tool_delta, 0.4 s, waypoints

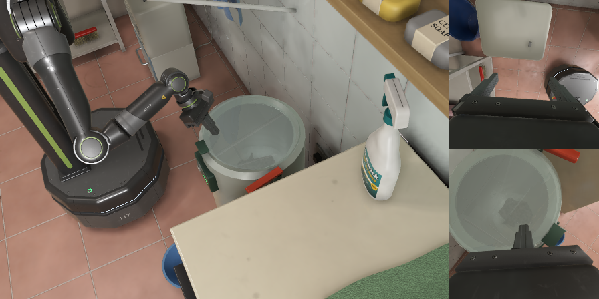R -168 1042 852, 42 89 -20, -42 -1 -91, 0. L -595 927 1792, 0 100 0, 39 0 -92, 110. Camera 1696, -10 80 59, 99 13 0

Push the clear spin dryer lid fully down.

R482504528500500500501 L500500500500500500500
